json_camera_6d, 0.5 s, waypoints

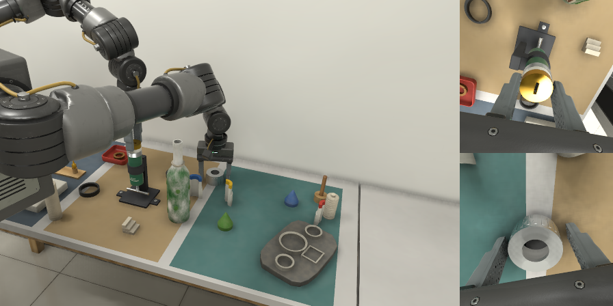R -49 77 1229, -5 86 51, -100 -6 0, 73. L -262 -29 1039, -5 86 51, -24 49 -84, 38. Base. Camera 710, 5 -86 -51
{"right": {"position": [-0.049, 0.077, 1.229], "rotation": [-0.030, 0.512, -0.858, -0.998, -0.057, 0.001], "gripper": 0.073}, "left": {"position": [-0.262, -0.029, 1.039], "rotation": [0.970, 0.166, -0.179, -0.238, 0.486, -0.841], "gripper": 0.038}, "base": [0.000, 0.000, 0.000]}

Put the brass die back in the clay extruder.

{"right": {"position": [-0.049, 0.077, 1.229], "rotation": [-0.031, 0.512, -0.858, -0.998, -0.057, 0.002], "gripper": 0.046}, "left": {"position": [-0.263, -0.028, 1.039], "rotation": [0.970, 0.165, -0.179, -0.238, 0.486, -0.841], "gripper": 0.055}, "base": [0.000, 0.000, 0.000]}
